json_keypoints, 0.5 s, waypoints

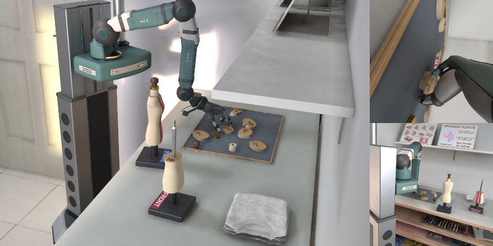R 502 288 21, 76 -12 -64, 16 99 1, 33, tips 15 13 124, 15 78 125, 6 43 69. Base. Camera 1542 -1178 861, -60 68 -42, 74 67 3
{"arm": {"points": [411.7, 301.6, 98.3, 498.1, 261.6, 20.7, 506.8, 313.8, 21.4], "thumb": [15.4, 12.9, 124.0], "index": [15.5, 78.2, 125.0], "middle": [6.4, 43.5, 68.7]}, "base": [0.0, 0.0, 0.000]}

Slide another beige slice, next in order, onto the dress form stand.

{"arm": {"points": [427.8, 306.4, 118.7, 498.7, 269.4, 27.3, 508.4, 306.4, 27.8], "thumb": [15.3, 16.4, 124.2], "index": [15.8, 74.0, 124.6], "middle": [6.4, 43.5, 69.1]}, "base": [0.1, 0.0, -0.001]}
